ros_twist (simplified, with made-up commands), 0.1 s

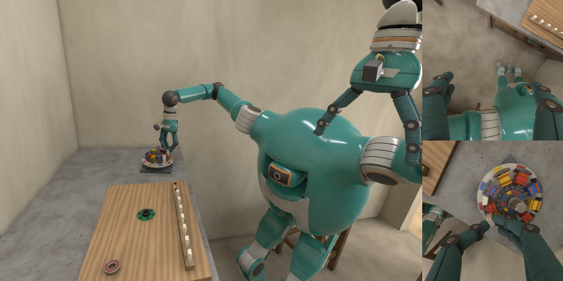R 322 -500 899, 1 -1 -100, 29 -96 1, 8, tips 0 -13 145, 12 8 146, -12 16 146. L 301 219 1180, 0 0 -100, 0 -100 0, 126, tips 0 75 145, 12 -74 147, -12 -74 147. Base. Camera 736 333 1286, -59 -73 -34, -80 60 8

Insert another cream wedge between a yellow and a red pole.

right_twist: {linear: {x: 0.005, y: -0.005, z: -0.028}, angular: {x: 0.00, y: 0.01, z: 0.16}}
right_gripper: {position: 0.007}
right_thumb: {thumb_x: 0.000, thumb_y: 0.000, thumb_z: 0.000}
right_index: {index_x: 0.000, index_y: 0.000, index_z: 0.000}
right_middle: {middle_x: 0.000, middle_y: 0.000, middle_z: 0.000}
left_twist: {linear: {x: 0.000, y: 0.000, z: 0.000}, angular: {x: 0.00, y: 0.00, z: 0.00}}
left_gripper: {position: 0.126}
left_thumb: {thumb_x: 0.000, thumb_y: 0.000, thumb_z: 0.000}
left_index: {index_x: 0.000, index_y: 0.000, index_z: 0.000}
left_middle: {middle_x: 0.000, middle_y: 0.000, middle_z: 0.000}
cmd_vel: {linear: {x: 0.000, y: 0.000}, angular: {z: 0.00}}
